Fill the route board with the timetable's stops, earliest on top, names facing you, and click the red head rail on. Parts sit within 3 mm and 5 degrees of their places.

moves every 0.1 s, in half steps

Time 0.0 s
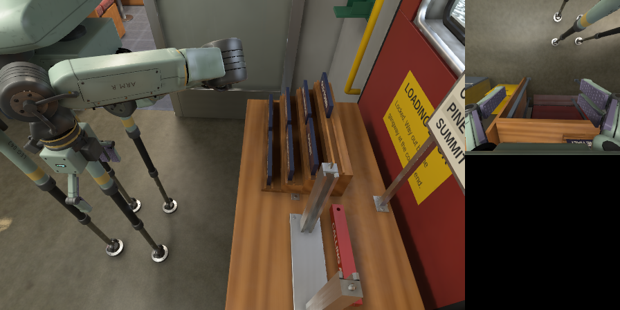C550 R422614329500600500508500600120e493575381

hold
R500494500
R500484500e500484500
R500474500e500472500
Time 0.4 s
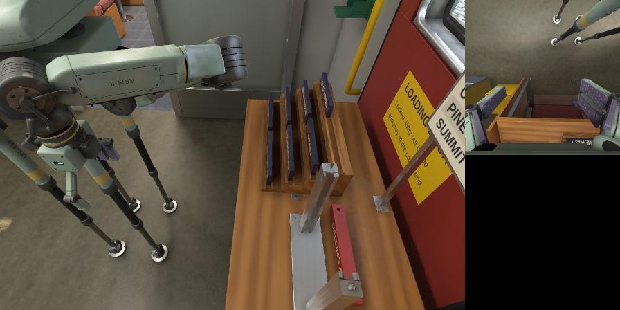C550 R422612329500600500508500600120e493573381

R500476500e500474500
R500488500e500486500
hold
hold
hold
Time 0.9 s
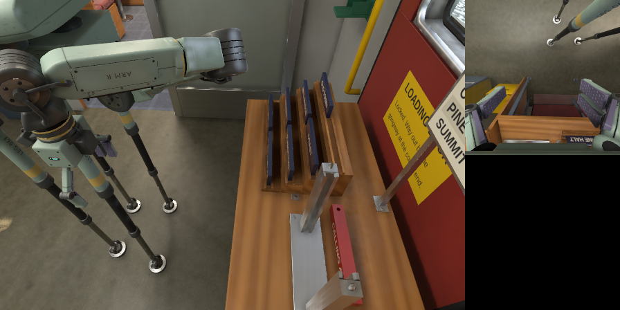C550 R422610329500600500508500600120e493570381

B500496500
B501489500
B502480500
B502473500
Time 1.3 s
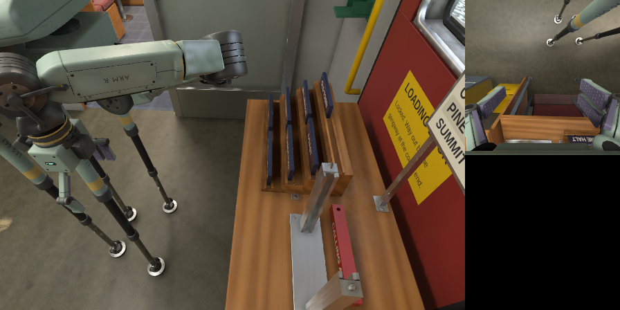C550 R422609325500600500508500600120e493570376

B502467500
B503465501
B503464501
B503466500
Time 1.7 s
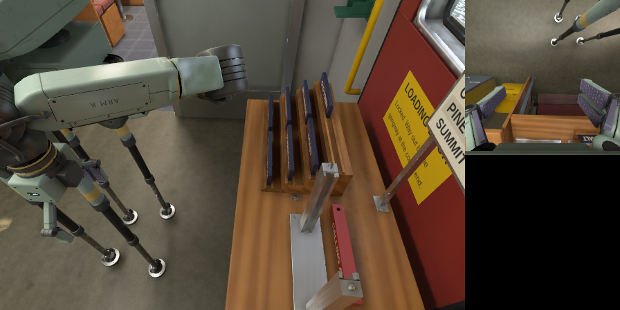C550 R422609309500600500507500600120e493570361

B502470500
B502476500
B501484500
B501492500
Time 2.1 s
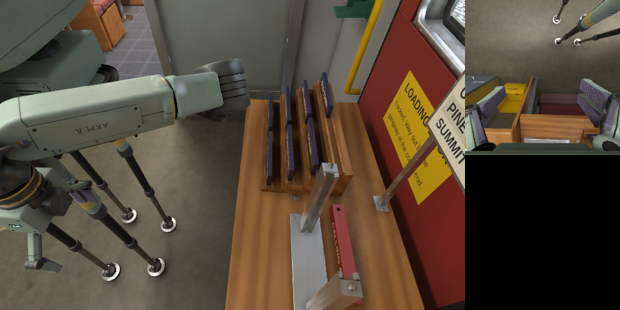C550 R422610299500600500508500600120e493570350

hold
hold
hold
hold
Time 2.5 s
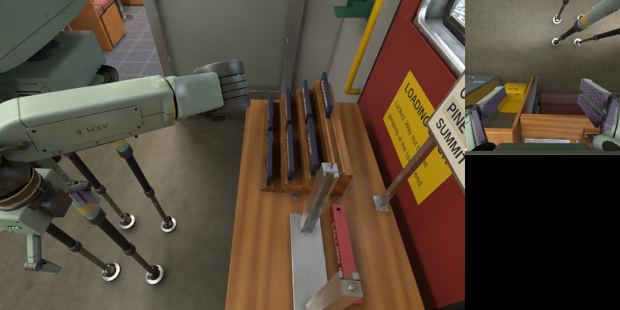C550 R422609298500600500507500600120e493570350

R519502510500496500460
R540502524500490500460
R561502538500482500460
R579504545500476500460
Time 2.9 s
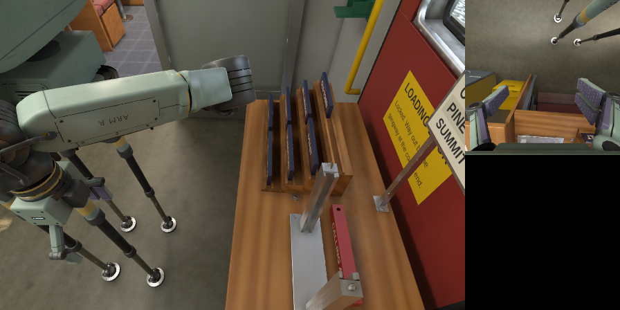C550 R430610303500600500500500600109e497572359

R588506551500472500460e518514615
R591506555502468500460e505498630
R589504553502466500460e499506621
R588504551500464498460e487504615
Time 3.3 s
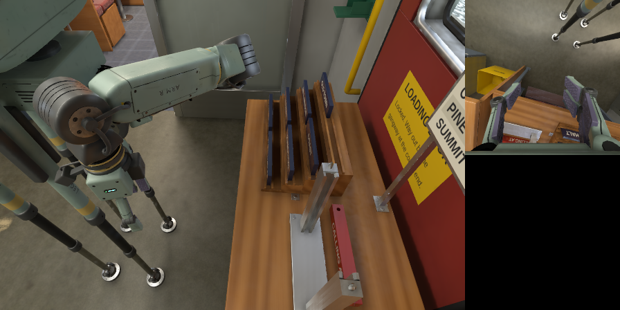C550 R450611314499600500476500597073e499576386

R590506551500462498460e473494616
R591504555502460500464e471502606
R589504553502460500500e465496595
R591506553502460500500e456486591
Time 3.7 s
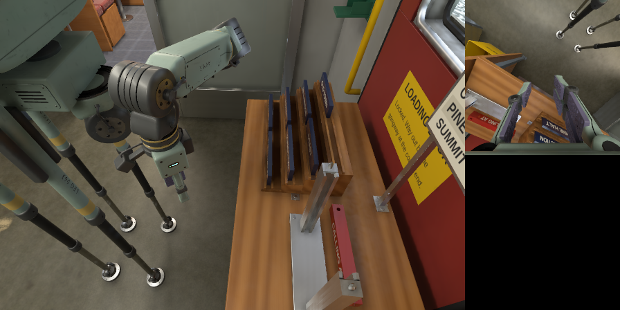C550 R470612326499600500449500586037e493576410

R591504555502458498500e459494578
R589504553500458498500e468508560
R591504553500458498500
R591506553502460498500
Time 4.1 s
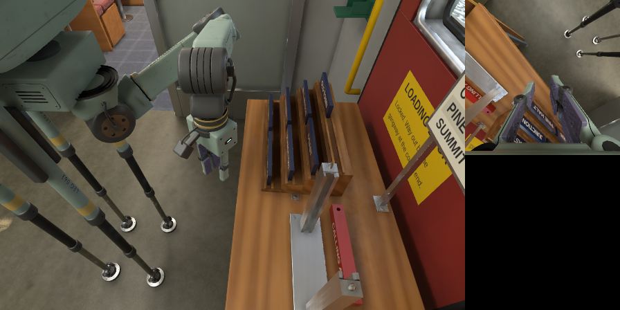C550 R490613338499600499424500565028e485577425

R590506551502462498500
R590506551500462500500
R588504551500462500500
R588504551502464498500e479482517
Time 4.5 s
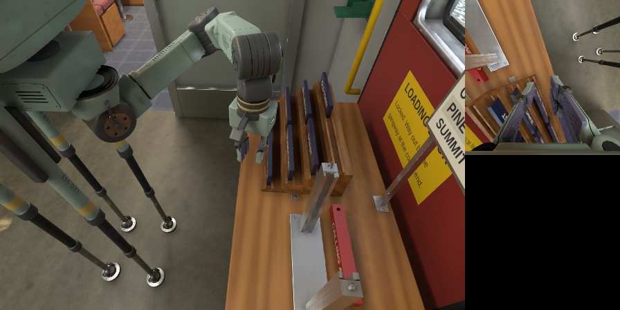C550 R507614348499600499410499544028e481579431

R593504552502466498500e476468511
R591504553502470498500e489482504
R593506552500472498500e500500500
R590506549500476498500
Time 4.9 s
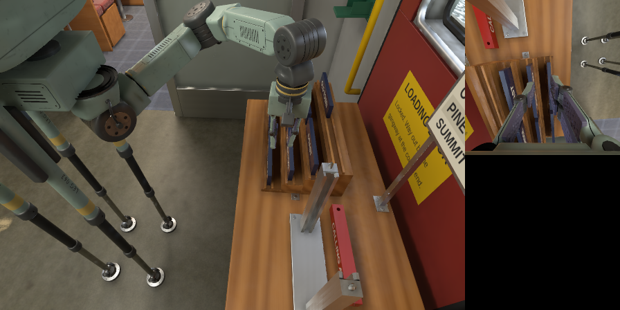C550 R530615362499600500401499517028e478575433

R587504547502486498500
R583504544502494498500
R565504536
R546504523
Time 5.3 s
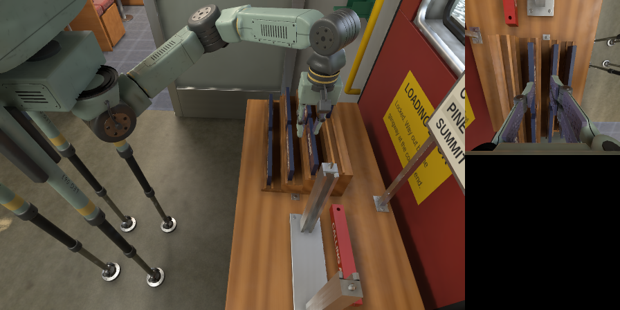C550 R546616371499600500400499510028e481577430

R522502510
hold
hold
hold
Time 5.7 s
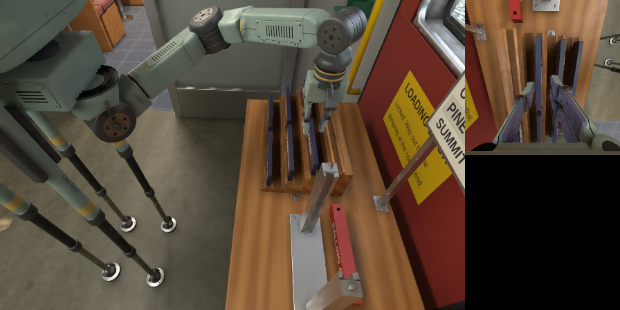C550 R550617373500600500401500510028e482577429

R509506504
R515516511
R512542510
R507562505
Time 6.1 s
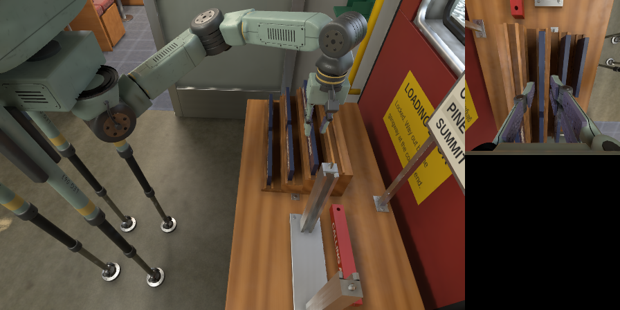C550 R552621375500600500401500510028e483580429

R502558502
R500540500
R498518500
hold
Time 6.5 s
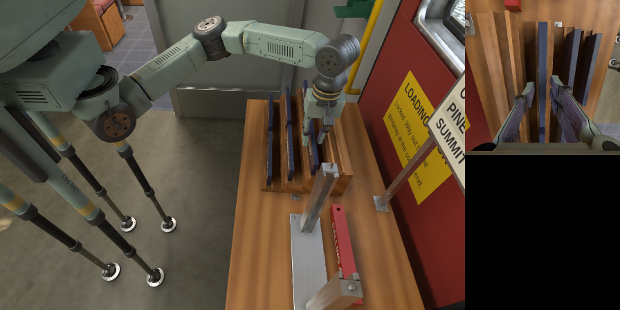C550 R552630375500600500401500510028e483584431

hold
R500500500500500500472
hold
R502502500
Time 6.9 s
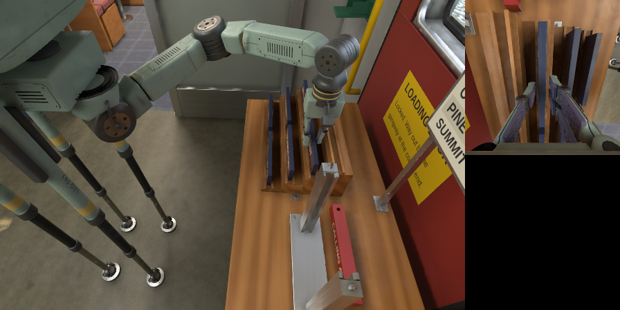C550 R552630375500600500401500510020e483584431

hold
hold
hold
hold
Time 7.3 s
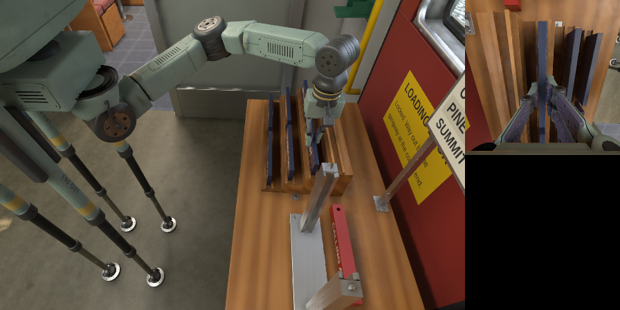C550 R552631375500600500401500510012e483584431

hold
hold
hold
R500482500
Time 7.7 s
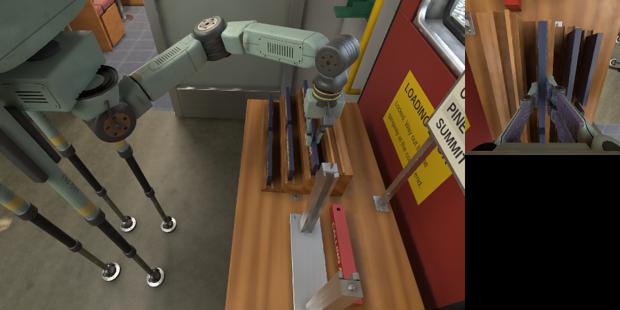C550 R552631375500600500401500510011e483584431

R499460496
R503438477
R509424455
R512420438
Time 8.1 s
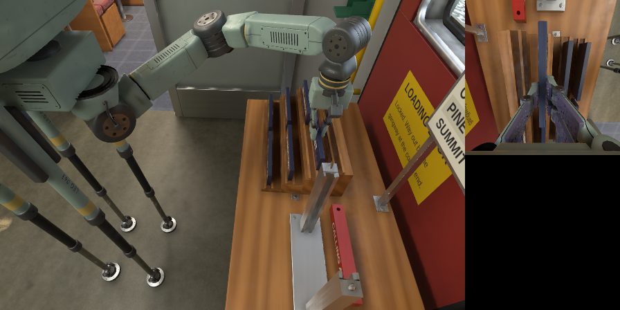C550 R553618370500600500401500510011e485578425

R512420428
R514426419
R515434413
R515446407
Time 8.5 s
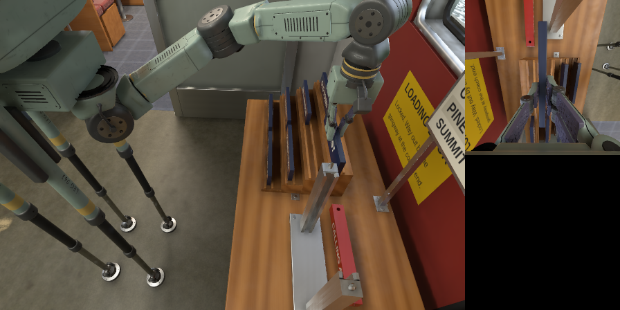C550 R556602353500600500401500510011e491570408

R516452401
R509452404
R499444406
R486438411
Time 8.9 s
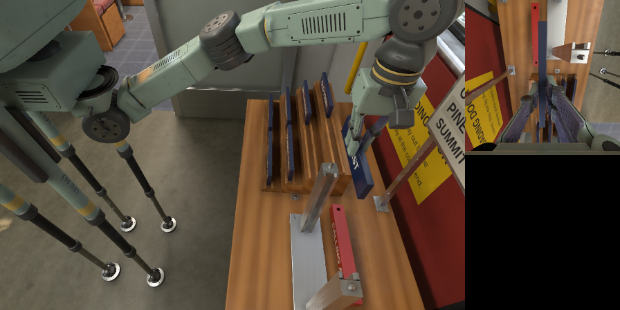C550 R558592334499600500401499510011e494565385

R472438414
R458444415
R450452414e476470435
R443468414e477474448
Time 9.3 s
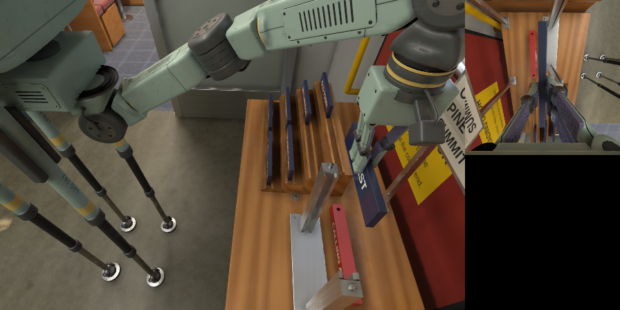C550 R550578313500600500401500510011e491558367

R444486418e482486463
R457508440
R475520466
R487516486
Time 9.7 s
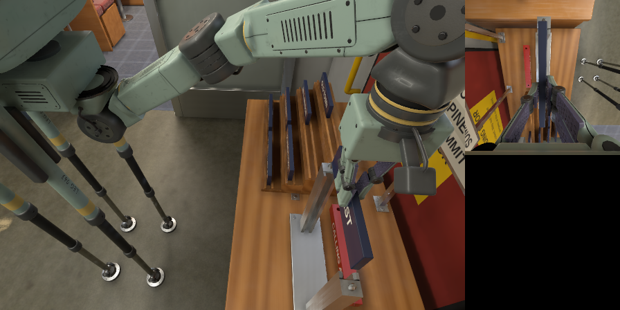C550 R540579299500600501401500510011e489557362

hold
R500500500
hold
hold
hold
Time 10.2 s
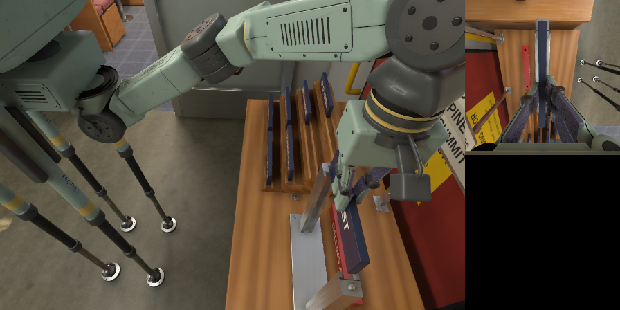C550 R540580299500600500401500510011e489557363

R502512498
R502524498
R502530500
R500532500
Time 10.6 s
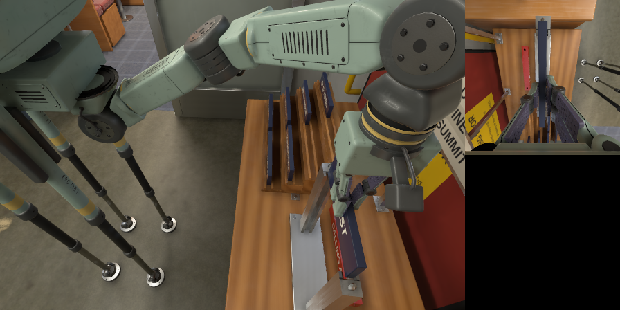C550 R540584298500600500401500510011e491559365

R500550500
R500572500
R500584502
R500590500
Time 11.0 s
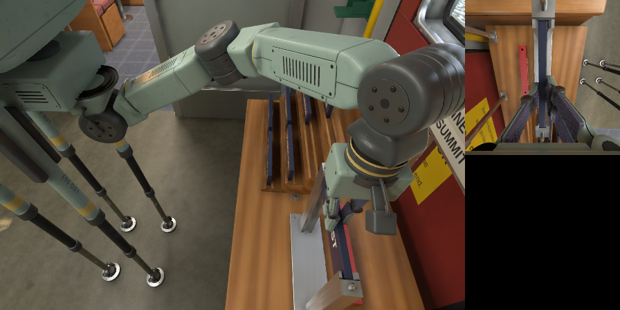C550 R540599298500600500401500510011e495564372

R500592500
R500594500
R500592502
R500594500
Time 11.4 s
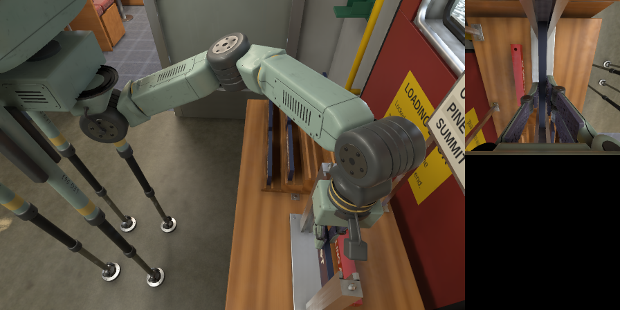C550 R540620298500600500401500510011e499573377

R502592500
R500592500
R500580500
R500566500
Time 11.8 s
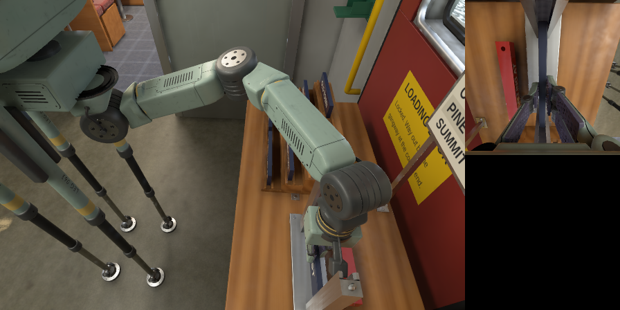C550 R540640298500600500401500510011e502582380

R500544500
R500526500
R500512500
R500504500500500500517
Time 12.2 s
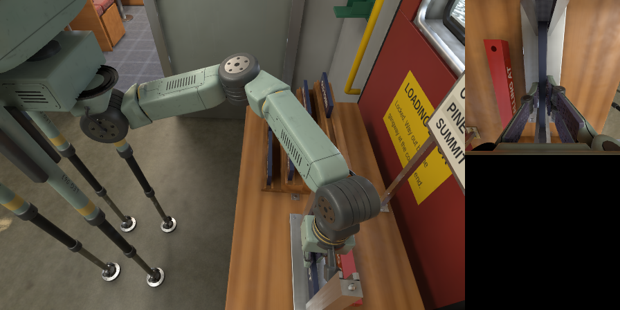C550 R540647298500600500401500510011e502585380

hold
hold
hold
hold
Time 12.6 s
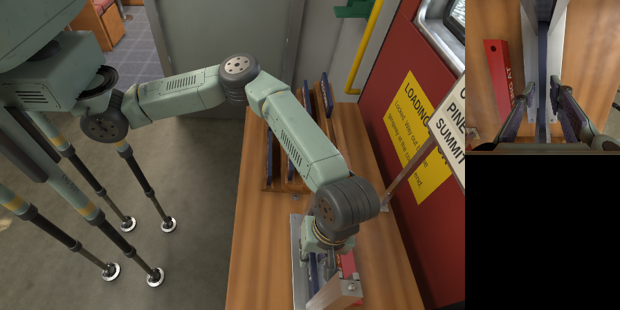C550 R540647298500600500401500510029e502586380

hold
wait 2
R500480500
R496460503
R482448510
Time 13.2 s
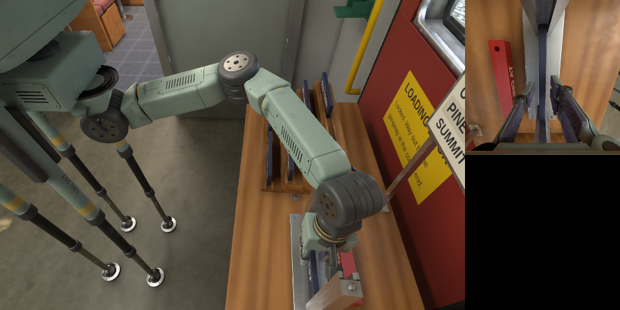C550 R540643298500600500401500510029e502583380

R462446516
R438452515
R422462516
R426470530
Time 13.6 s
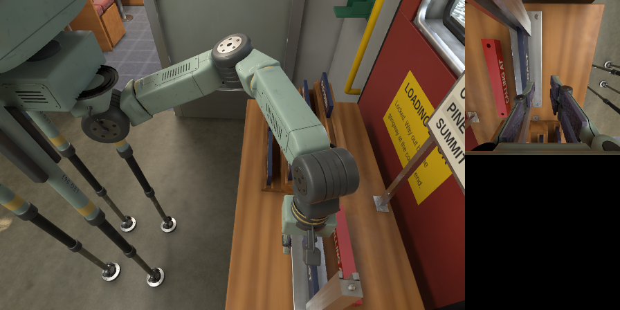C550 R527632302501600500401501510029e499576388

R449478549
R470482574
R491484592
R507486601
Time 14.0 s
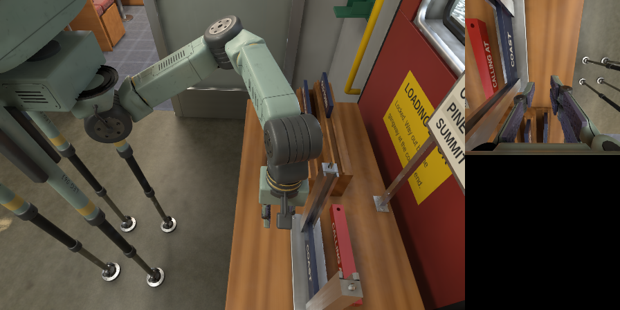C550 R520628317501600500401501510029e494573403

R515488601
R520490598
R524492595
R527492599
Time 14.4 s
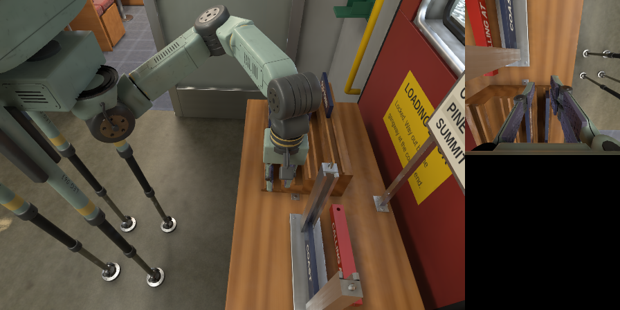C550 R524625339500600500401500510029e486574420

R529494598
R532496595
R534496593
R535500589
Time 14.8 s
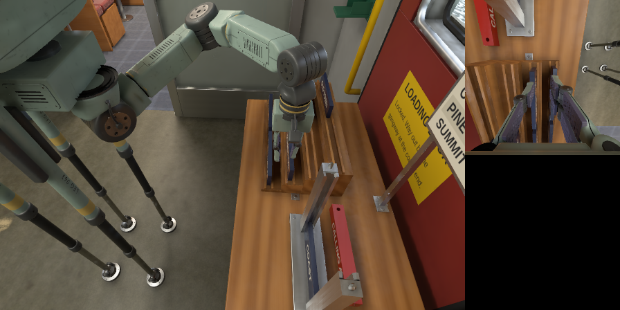C550 R531624360500600500401500510028e478576433

R536504582
R530504567
R523504544
R512502520
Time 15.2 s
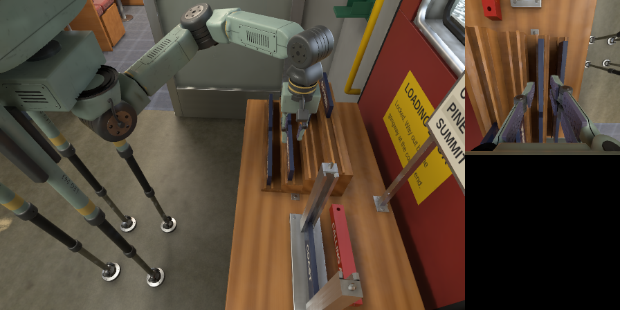C550 R537625375500600500401500510029e475579438

R503500505
hold
hold
R501516504
